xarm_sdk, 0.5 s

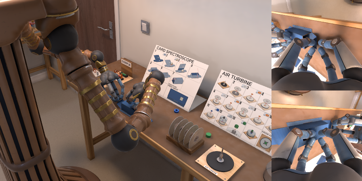R 504 -170 77, -3 58 -82, 66 63 42, 20, tips 0 -20 178, 21 0 179, 0 20 179, -21 0 179. L 495 -28 46, 3 -61 -79, -74 52 -43, 22, tips 0 21 179, 21 0 178, 0 -21 178, -21 0 179. Base. Camera -346 -1121 978, 57 62 -54, 74 -68 -1
right.set_servo_cartesian([503.7, -169.8, 77.3, 152.9, -23.5, 145.3])
right.set_gripper_position(89)
right.move_thumb(0.0, -19.8, 178.0)
right.move_index(20.7, -0.1, 178.7)
right.move_middle(0.1, 20.3, 178.8)
right.move_ring(-21.1, 0.4, 179.0)
left.set_servo_cartesian([494.9, -28.2, 46.4, -151.3, -25.7, -138.6])
left.set_gripper_position(94)
left.move_thumb(0.0, 20.6, 179.2)
left.move_index(20.6, 0.3, 178.5)
left.move_middle(-0.2, -20.6, 178.4)
left.move_ring(-21.1, -0.2, 179.2)
base.move(0.0, 0.0, 0.0)

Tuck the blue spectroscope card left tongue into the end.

right.set_servo_cartesian([502.1, -169.0, 60.9, 153.5, -24.1, 144.9])
right.set_gripper_position(147)
right.move_thumb(0.0, -32.8, 184.0)
right.move_index(20.8, 0.0, 179.5)
right.move_middle(0.1, 20.3, 179.3)
right.move_ring(-48.1, -26.6, 185.0)
left.set_servo_cartesian([496.2, -44.2, 43.1, -144.0, -30.4, -141.8])
left.set_gripper_position(95)
left.move_index(21.0, 0.1, 179.1)
left.move_middle(-0.1, -21.1, 179.1)
left.move_ring(-21.0, -0.2, 179.2)
